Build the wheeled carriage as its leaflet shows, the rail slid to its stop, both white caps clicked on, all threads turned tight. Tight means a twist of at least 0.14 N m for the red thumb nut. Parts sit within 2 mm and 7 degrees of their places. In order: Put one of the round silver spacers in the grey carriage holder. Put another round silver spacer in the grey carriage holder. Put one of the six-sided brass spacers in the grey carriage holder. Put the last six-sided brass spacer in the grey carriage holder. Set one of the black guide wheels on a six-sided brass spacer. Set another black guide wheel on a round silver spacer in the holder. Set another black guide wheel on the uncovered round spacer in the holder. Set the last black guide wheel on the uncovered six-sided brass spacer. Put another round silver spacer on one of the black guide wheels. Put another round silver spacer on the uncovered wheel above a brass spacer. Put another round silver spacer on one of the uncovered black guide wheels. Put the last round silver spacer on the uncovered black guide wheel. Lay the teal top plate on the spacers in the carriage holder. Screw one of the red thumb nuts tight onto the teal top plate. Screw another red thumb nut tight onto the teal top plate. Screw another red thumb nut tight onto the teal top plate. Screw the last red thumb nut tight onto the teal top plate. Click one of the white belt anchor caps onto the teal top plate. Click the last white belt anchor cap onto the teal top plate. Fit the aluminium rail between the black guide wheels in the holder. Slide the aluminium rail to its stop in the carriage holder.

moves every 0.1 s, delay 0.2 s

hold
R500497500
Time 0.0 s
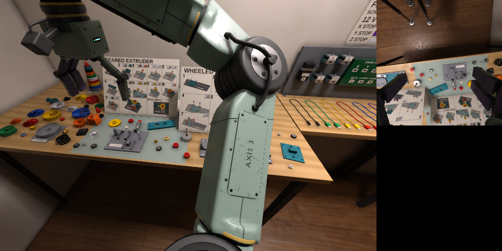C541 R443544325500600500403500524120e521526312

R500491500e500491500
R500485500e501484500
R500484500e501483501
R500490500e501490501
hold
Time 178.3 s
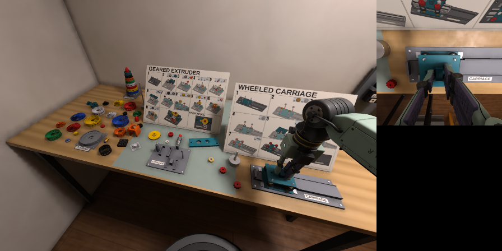C541 R577613318500600500597500476021e584553228

R490484502500495500500
R473484505500487500500
R458490508500478500500
R451495510500471500500
R449499510500468501500
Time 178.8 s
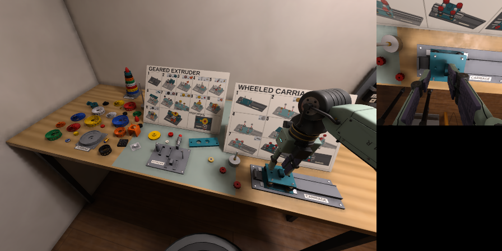C541 R567607320501600500600499493036e584550231

R450500510500466501500
R451502510500466501500
R450505510500466500500
R454512509500469500500
R459521508500473501500
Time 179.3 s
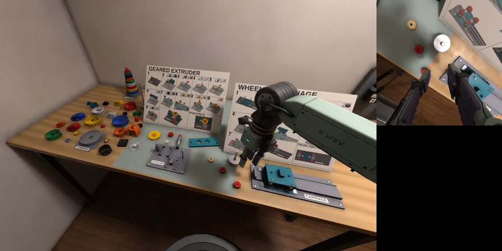C541 R542607325501600500586500550036e585552246

R470526506500482501500
R485524503500491501500
R494516501
R499507500
hold
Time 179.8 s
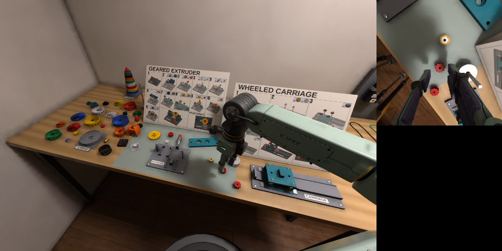C541 R529618327500600500569500573036e585557257

hold
hold
R501506501
R501512502
R500515502
R500514501
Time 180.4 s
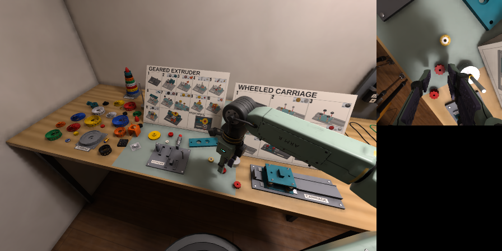C541 R529620328500600500569500572036e586558258

R500509500
hold
hold
R500500500500500500481
hold
hold
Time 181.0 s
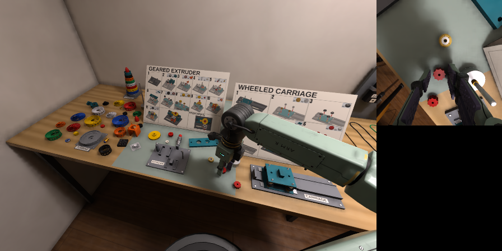C541 R529624328500600500569500572036e586560258

hold
hold
hold
hold
R500500500500500500494
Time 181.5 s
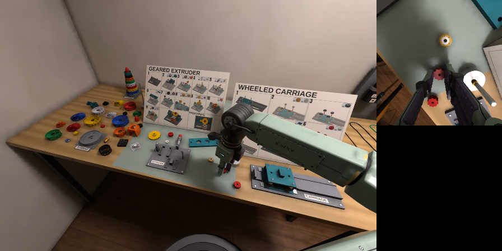C541 R529624328500600500569500572022e586560258

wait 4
R500492500
R501482500
R503468499500497500500
R508459497500494500500
R519453493500491500500
R532456488500490500500
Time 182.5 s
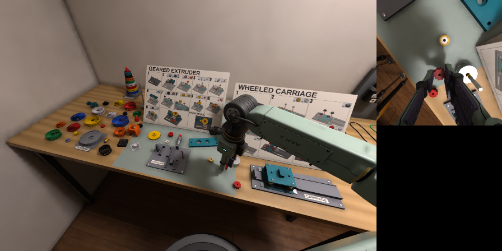C541 R530613327500600500566500575022e585556256

R546468483500488500500
R554485480499486500500e502505458
R559496479499486499500e500504454
R561500478500486499500e497504457
R559502477500487499500e494499459
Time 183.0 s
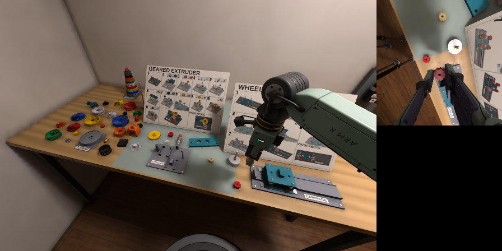C541 R553599319499600500548500588022e586555237

R558505478500488499500e494502465
R550513481500490499500e497510474
R540522485500493499500
R524524491499496499500
R511520496
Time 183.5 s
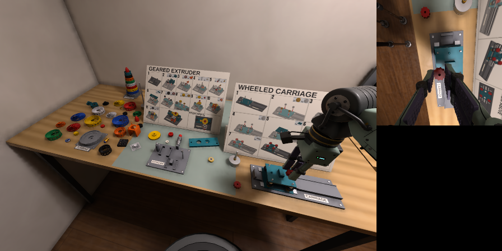C541 R580604309500600500530500595022e584560220

R503512500
hold
hold
R499500500
hold
hold
